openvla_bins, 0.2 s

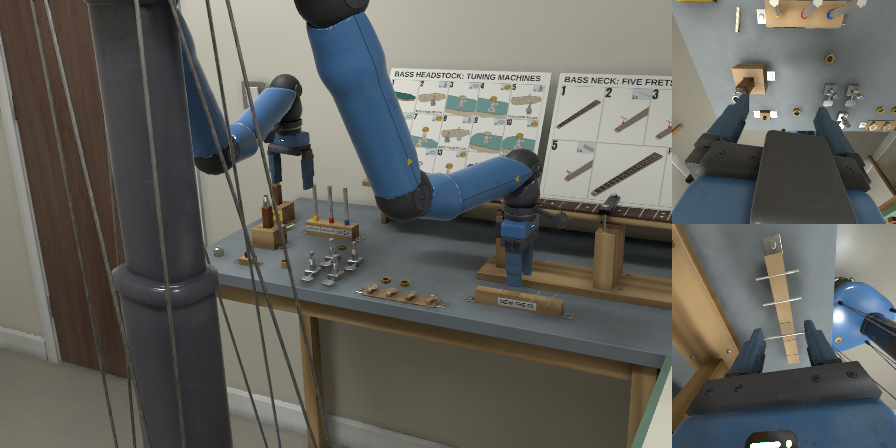R 370 102 1660, 6 94 33, -50 31 -81, 55. L -107 -106 2014, 5 94 33, 77 17 -62, 94. Base. Camera 734, -6 -94 -33

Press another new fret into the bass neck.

131 96 132 128 128 128 120 128 128 128 128 128 128 255 128 128 128
